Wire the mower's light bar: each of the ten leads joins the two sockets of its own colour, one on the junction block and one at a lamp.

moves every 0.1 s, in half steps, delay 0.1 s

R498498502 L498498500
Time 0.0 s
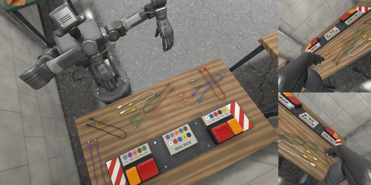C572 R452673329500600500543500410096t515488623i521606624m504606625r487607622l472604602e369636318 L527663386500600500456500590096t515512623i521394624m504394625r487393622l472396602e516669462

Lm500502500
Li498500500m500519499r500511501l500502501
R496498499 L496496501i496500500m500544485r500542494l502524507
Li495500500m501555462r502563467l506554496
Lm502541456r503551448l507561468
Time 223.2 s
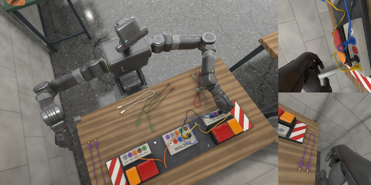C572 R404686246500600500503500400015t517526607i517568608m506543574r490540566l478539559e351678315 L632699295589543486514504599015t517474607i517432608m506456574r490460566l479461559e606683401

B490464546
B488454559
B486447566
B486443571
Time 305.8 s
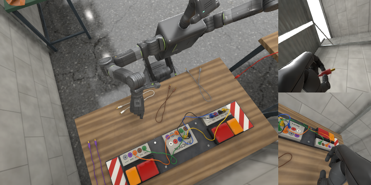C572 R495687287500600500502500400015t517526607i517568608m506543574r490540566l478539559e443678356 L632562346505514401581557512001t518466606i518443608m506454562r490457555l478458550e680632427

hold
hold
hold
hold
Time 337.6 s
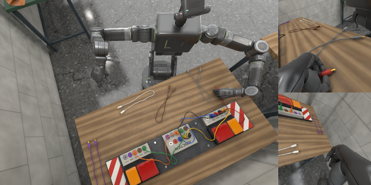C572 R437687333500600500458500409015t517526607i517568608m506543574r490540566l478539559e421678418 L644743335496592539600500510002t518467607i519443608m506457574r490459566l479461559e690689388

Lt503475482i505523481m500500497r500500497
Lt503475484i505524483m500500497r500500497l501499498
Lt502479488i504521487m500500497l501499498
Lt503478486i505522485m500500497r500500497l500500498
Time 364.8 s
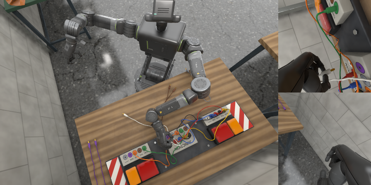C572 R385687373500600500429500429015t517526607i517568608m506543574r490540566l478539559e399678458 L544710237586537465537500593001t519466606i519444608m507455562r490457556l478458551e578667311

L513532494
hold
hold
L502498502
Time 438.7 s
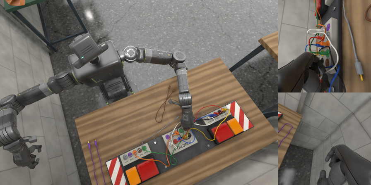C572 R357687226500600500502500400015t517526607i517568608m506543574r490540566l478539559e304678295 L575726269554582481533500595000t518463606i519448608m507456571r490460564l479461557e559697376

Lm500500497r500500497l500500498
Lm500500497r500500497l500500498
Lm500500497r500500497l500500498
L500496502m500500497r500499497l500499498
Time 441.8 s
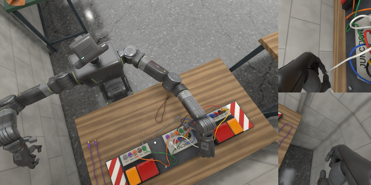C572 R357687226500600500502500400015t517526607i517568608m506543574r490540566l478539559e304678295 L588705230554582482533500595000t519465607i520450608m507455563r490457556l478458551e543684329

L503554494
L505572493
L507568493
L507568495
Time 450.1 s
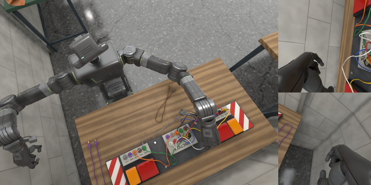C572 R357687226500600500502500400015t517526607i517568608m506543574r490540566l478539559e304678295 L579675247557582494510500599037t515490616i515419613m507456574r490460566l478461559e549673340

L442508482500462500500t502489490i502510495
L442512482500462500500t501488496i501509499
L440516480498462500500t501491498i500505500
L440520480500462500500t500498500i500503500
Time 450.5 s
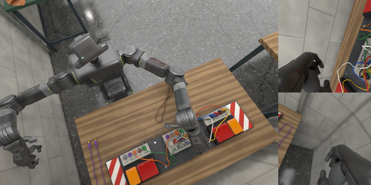C572 R357687226500600500502500400015t517526607i517568608m506543574r490540566l478539559e304678295 L568677244557582508487500599019t516478607i517430608m507456574r490460566l478461559e545673334

L438526482500462500500t500501500
L436532481500462500500t500501500
L438540482500464500500t500501499i500501499e452502451
L438550480500464500500t500498499i500503499r500500499
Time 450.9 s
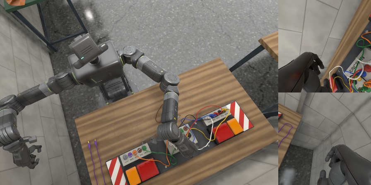C572 R357687226500600500502500400015t517526607i517568608m506543574r490540566l478539559e304678295 L553685239552582524457500591017t517477606i517432608m507456574r490460566l478461559e534673321

L440560480500464500500t500498500i500500499r500500501
L444576482500466500500t500498500i500502500r501500500
L450588485500470500500i500499501r500500501
L461594491500482500500i500499501
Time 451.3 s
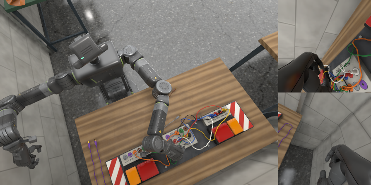C572 R357687226500600500502500400015t517526607i517568608m506543574r490540566l478539559e304678295 L541700235545582536437500578014t517475606i517434607m507456574r490460566l478461559e523679311

L473592494
L486584498
L494570501e500532502
L498542502
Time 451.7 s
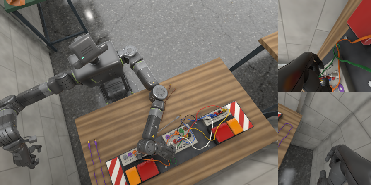C572 R357687226500600500502500400015t517526607i517568608m506543574r490540566l478539559e304678295 L537718234544582538435500576015t517475606i517432608m507456574r490460566l478461559e521688310

hold
hold
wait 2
L502512502
L502526502
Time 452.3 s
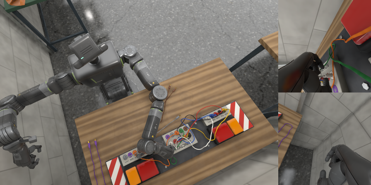C572 R357687226500600500502500400015t517526607i517568608m506543574r490540566l478539559e304678295 L537720234544582537435500576015t517475606i517432608m507456574r490460566l478461559e521689310

L502534502
L502530502
L501530504
L501528504
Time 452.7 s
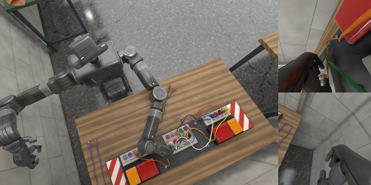C572 R357687226500600500502500400015t517526607i517568608m506543574r490540566l478539559e304678295 L537726234544582537435500576015t517475606i517432608m507456574r490460566l478461559e521692311

L502518502
hold
hold
hold
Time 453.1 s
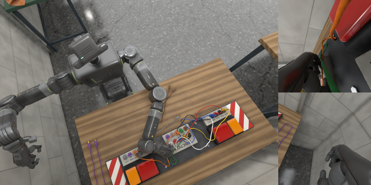C572 R357687226500600500502500400015t517526607i517568608m506543574r490540566l478539559e304678295 L537730234544582537435501576015t517475606i517433607m507456574r490460566l478461559e521694311

Lt501498500i500502500
Lt501496501i501504501
hold
Lt500496500i500504501
Li500505500
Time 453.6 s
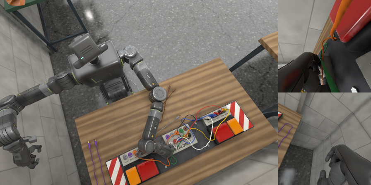C572 R357687226500600500502500400015t517526607i517568608m506543574r490540566l478539559e304678295 L537730234544582537435501576011t517472607i518435608m507456574r490460566l478461559e521694311

hold
Lt500498500i500505500
Lt500498500i500504501
Lt500497500i500504501
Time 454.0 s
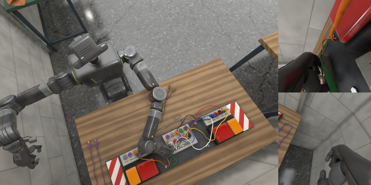C572 R357687226500600500502500400015t517526607i517568608m506543574r490540566l478539559e304678295 L537730234544582537435501576005t517468606i518440607m507456574r490460566l478461559e521694311

Lt500497500i500504501
Lt500497500i500505500
Lt500497500
Lt500497500i500505500
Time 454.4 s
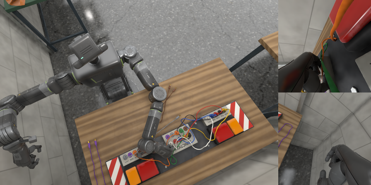C572 R357687226500600500502500400015t517526607i517568608m506543574r490540566l478539559e304678295 L537730234544582537435501576000t517465607i519445607m507456574r490460566l478461559e521694311

Lt500497500i500504501
Lt500497499i500504500
Lt500496500i500504500
Lt500495500
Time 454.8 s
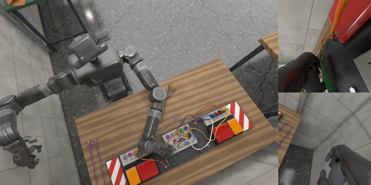C572 R357687226500600500502500400015t517526607i517568608m506543574r490540566l478539559e304678295 L537730234544582537435500576000t517462607i519449608m507456574r490460566l478461559e521694311

Lt500495500i500503499
Lt500494499
Lt501494499
hold
Lt501493498
Lt501495498i501501499
Lt501494496i501504497r500500499
Lt502491494i502508495m500500497r500500497l501500497
Lt502488492i502510493
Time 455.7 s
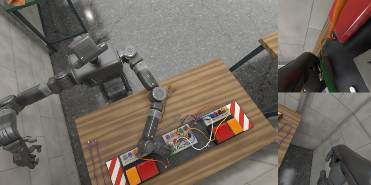C572 R357687226500600500502500400015t517526607i517568608m506543574r490540566l478539559e304678295 L537730234544582537435500576000t517459608i519449608m507456574r490460566l478461559e521694311

Lt502489493m500500497r500500497
Lm500500497r500500497l501500498
Lm500500497r500500497l501500498
Lm500500497r500500497l500500498
Lm500500497r500500497l500500498
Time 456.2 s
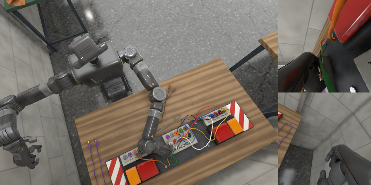C572 R357687226500600500502500400015t517526607i517568608m506543574r490540566l478539559e304678295 L537730234544582537435500576000t517459607i519449608m507456567r490460560l479460554e521694311

Lm500500497l500500498
Lm500500497r500499497l500499498
Lm500500497l500499498
Lm500499498
Lr500499499l500499499
hold
Lr500498499
hold
hold
Lr499499500
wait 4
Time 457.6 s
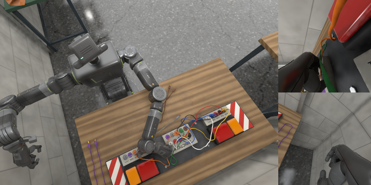C572 R357687226500600500502500400015t517526607i517568608m506543574r490540566l478539559e304678295 L537730234544582537435500576000t517459607i519449608m507455563r490457556l478459551e521694311

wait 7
L507498495
L512494487
L515494482
L515494482
L517494482
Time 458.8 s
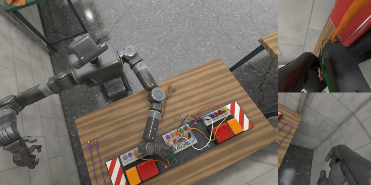C572 R357687226500600500502500400015t517526607i517568608m506543574r490540566l478539559e304678295 L538730231544582538435500576000t517459607i519449608m507455563r490457556l478459551e519693309

L518496484
L516496484
L514498486
L509498491
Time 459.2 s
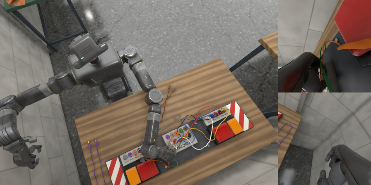C572 R357687226500600500502500400015t517526607i517568608m506543574r490540566l478539559e304678295 L542729227543582538435500576000t517459607i519449608m507455563r490457556l478459551e514691307

L504498499
hold
hold
hold
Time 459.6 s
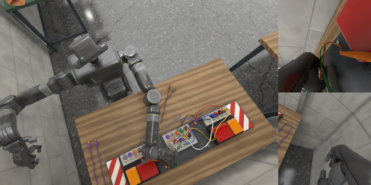C572 R357687226500600500502500400015t517526607i517568608m506543574r490540566l478539559e304678295 L543729226544582537435500576000t517459607i519449608m507455563r490457556l478459551e512690306

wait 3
L502498502t501493497i501506497r500500501l500500501
L502498498t498509506i498490505m499500502r500502503l501501503
L501498496t496525509i496472509m499501508r500501505l501502507
L501498494t498531508i496467508m500501506r500501506
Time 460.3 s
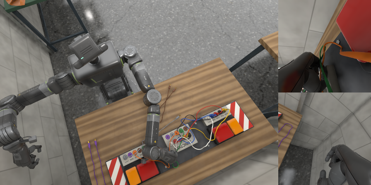C572 R357687226500600500502500400015t517526607i517568608m506543574r490540566l478539559e304678295 L543729226544582537435500576000t516460608i519448609m507455564r490457557l478459552e512690305

L501502492t499529504i497469505r500501503
L501506492t501521500i499478500m500500505r500500502l500500502
L499504494t503515499i500487499r500500502l500500502
L499504496t504510499
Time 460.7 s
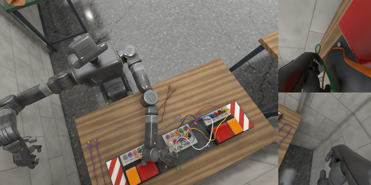C572 R357687226500600500502500400015t517526607i517568608m506543574r490540566l478539559e305678295 L543729223544582538435500576045t511493615i514409616m506456572r490459563l478461558e506689303

L498500498t503504500i500498500
L498496500t502500500i500502500r500501501
L498490502t501493501i501504500
L498486502t500492501i501505500r500501501
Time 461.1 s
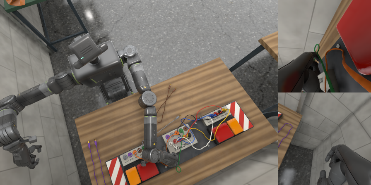C572 R357687226500600500502500400015t517526607i517568608m506543574r490540566l478539559e304678295 L543729223544582537435500576053t515500614i514407616m506456574r490459565l478461560e505688302

L499474504t499493501i500505500
L499462504i500504500
L501446504i500504500
L499442504e494462497
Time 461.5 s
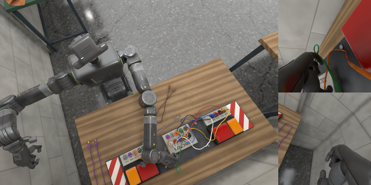C572 R357687226500600500502500400015t517526607i517568608m506543574r490540566l478539559e304678295 L542723222544582537435500576041t515491616i515413616m506456574r490460566l478461560e505685302

L499458504
L501482504
L501498504
hold
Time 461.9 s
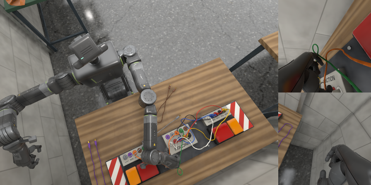C572 R357687226500600500502500400015t517526607i517568608m506543574r490540566l478539559e304678295 L542717222544582537435500576040t515491616i515415616m506456574r490460566l478461560e505681302

hold
hold
hold
hold
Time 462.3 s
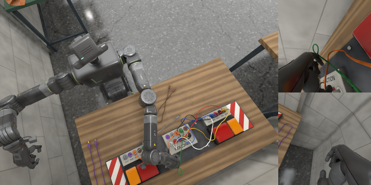C572 R357687226500600500502500400015t517526607i517568608m506543574r490540566l478539559e304678295 L542717222544582537435500576040t515491616i515416616m506456574r490460566l478461560e505681302

L497502506t501503506i500495509
L495506507t497510508i500489509
L490510511t500514507i500487506
L488510513i500491501
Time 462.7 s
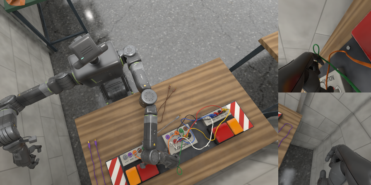C572 R357687226500600500502500400015t517526607i517568608m506543574r490540566l478539559e304678295 L542718223544582537435500576048t515495621i515409624m506456574r490460566l478461560e506682303

L486510514t502506501
L486508514
L484504512t500501500
L485500510
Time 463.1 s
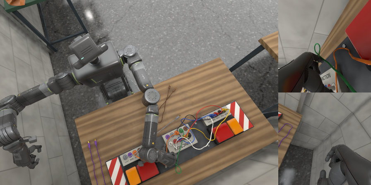C572 R357687226500600500502500400015t517526607i517568608m506543574r490540566l478539559e304678295 L538720225544582537435500576064t515507624i515400625m506456574r490460566l478461560e511684305

L487492506
L491484505
L494470503
L495458505
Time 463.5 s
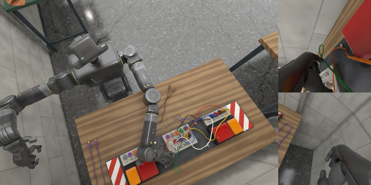C572 R357687226500600500502500400015t517526607i517568608m506543574r490540566l478539559e304678295 L536718226544582537435500576063t515507624i515400625m506456574r490460566l478461560e511683305

L497444506
L499430508
L499422508
L499422510
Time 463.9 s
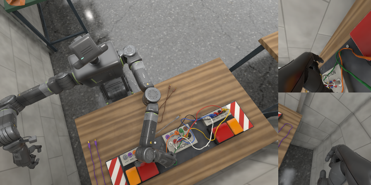C572 R357687226500600500502500400015t517526607i517568608m506543574r490540566l478539559e304678295 L535709226544582537435500576063t515507624i515400625m506456574r490460566l478461560e510679304

L499446508
hold
hold
hold
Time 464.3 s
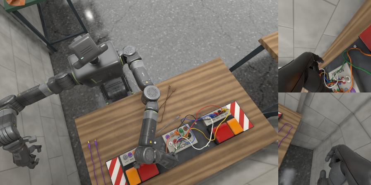C572 R357687226500600500502500400015t517526607i517568608m506543574r490540566l478539559e304678295 L535698227544582537435500576063t515507624i515400625m506456574r490460566l478461560e509673304

hold
L514482534498502502500t500497500i500504500e550494521
L526464566497506504500t500491500i500510500
L539462590495514507500t500489498i500513494
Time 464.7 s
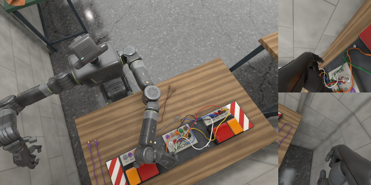C572 R356687225500600501502501400015t517526607i517568608m506543574r490540566l478539559e304678295 L536696230544582536436500576060t515505625i515402625m506456574r490460566l478461560e519673309

L539472598492522511500t500489493i500513489
L543482605492528513500t500489486i501512484
L542484610492530515500t500490485i501510488
L542484612494530517500t501490489i501510494e591520619
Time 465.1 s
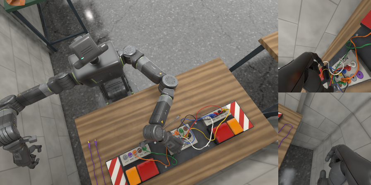C572 R357687226500600500502500400015t517526607i517568608m506543574r490540566l478539559e304678295 L543692247543586526447501585038t515491618i515419614m506456574r490460566l478461560e538676324

L543486615494530517500t501488494i501509498e580518628
L544488613494532517500t501490498i501506500
L546492611495532520500t500500499i501503499
L546490611497532520500t500500499i501505498m500500498r500500499l501500498
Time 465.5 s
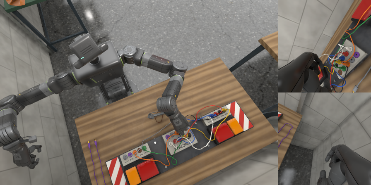C572 R357687226500600500502500400015t517526607i517568608m506543574r490540566l478539559e304678295 L551689269538592513467501594018t516477607i517431608m506456574r490460566l478461560e554680350

L546492611497534520500t501500500i500501500m500501500r500500501l501500500
L544492609497534520500m500500501r500500501
L542492606497534520500t500499500i500500501m500500501r500500501
L543492603499534520500t500496499i501504499m500500499r500500498l500500499
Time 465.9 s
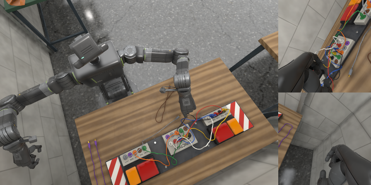C572 R357687226500600500502500400015t517526607i517568608m506543574r490540566l478539559e304678295 L559688291527596503490500599017t517477606i517433607m506457574r490460566l479461559e560683377

L541494598501534520500t500498500i500499500m500499500r500500499l500501500
L537494588504534519500m500500501r500500501l500501500
L534494581504534519500m500500501r500500501l500500501
L530494566506534519500
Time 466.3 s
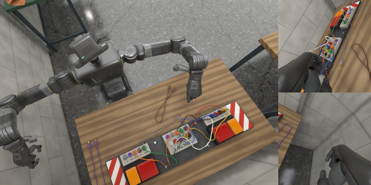C572 R357686226500600500502500400015t517526607i517568608m506543574r490540566l478539559e304678295 L568687313512599498518500598015t517474606i518432608m506456574r490460566l479462560e557682401

L524496550506532519500
L514496530506526515500
hold
L500498502
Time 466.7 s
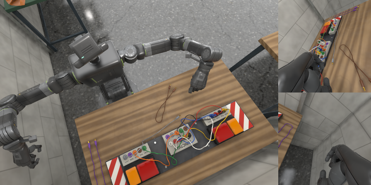C572 R357686226500600500502500400015t517526607i517568608m506543574r490540566l478539559e304678295 L572687322500600499536501593015t517475606i517432608m506456575r490460566l479461560e557682401

hold
hold
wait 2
L498500498
hold
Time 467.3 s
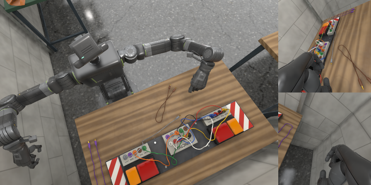C572 R357686226500600500502500400015t517526607i517568608m506543574r490540566l478539559e304678295 L572686322500600500537500593015t517475606i517432608m506456575r490460566l479461560e557682400

hold
hold
L500498500 B500500504
B499500516
B498501533
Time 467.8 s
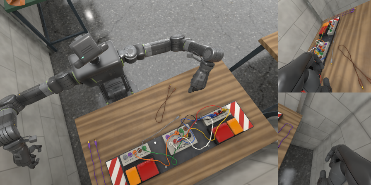C572 R357687226500600500503500400015t517526607i517568608m506543574r490540566l478539559e305678294 L572687322500600500537500593015t517475606i517432608m506456575r490460566l479461560e557682400

B497501548
B497501559
B497501568
B496502572
